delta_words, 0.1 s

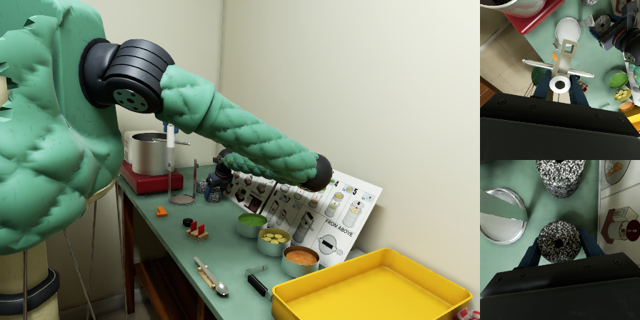R -80 574 1443, -28 91 31, 75 0 67, 68. L -258 273 1352, 0 100 -1, 97 0 -25, 34. Base. Camera 1442, 2 27 96, 100 -7 0

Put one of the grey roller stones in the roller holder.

R up 7 near 1 cw 1 tipleft 1 close 10 L up 1 tipaway 0 close 10 B500500500
